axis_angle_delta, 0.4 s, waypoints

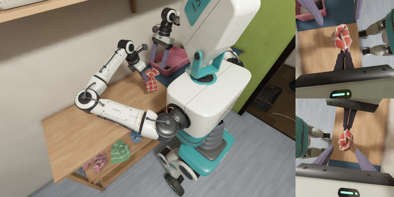R 402 -54 296, 3 34 -94, 100 -7 0, 85. L 407 44 232, -2 -33 -95, -100 6 0, 4. Base. Camera -118 419 773, 54 -38 -75, -66 -75 -9

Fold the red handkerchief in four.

right position: 0.6 2.1 -1.1; rotation: 1.00 -0.04 0.04 5.7; gripper: 8.8
left rotation: -1.00 0.08 0.00 1.8; gripper: 0.0
base: 0.0 0.0 0.0
